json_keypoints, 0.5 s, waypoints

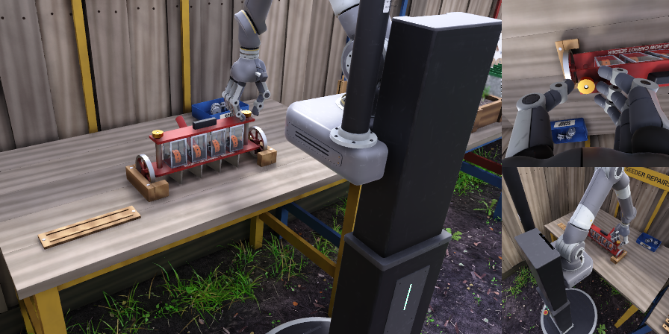R 552 22 180, 1 0 -100, 8 100 0, 40, tips 0 -33 176, 30 30 178, 0 30 178, -30 30 178. Base. Camera -634 756 719, 74 -48 -47, -52 -85 4
{"arm": {"points": [551.4, 21.5, 300.3, 549.6, -8.2, 180.3, 554.6, 51.3, 180.3], "thumb": [0.0, -32.6, 176.1], "index": [30.3, 30.4, 178.0], "middle": [0.0, 30.4, 177.8], "ring": [-30.3, 30.2, 177.8]}, "base": [0.0, 0.0, 0.000]}

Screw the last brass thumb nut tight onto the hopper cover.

{"arm": {"points": [551.8, 22.4, 300.3, 550.3, -0.8, 180.3, 554.5, 45.8, 180.4], "thumb": [0.0, -25.9, 176.1], "index": [30.3, 24.7, 177.9], "middle": [0.0, 25.6, 177.8], "ring": [-30.3, 25.5, 177.8]}}
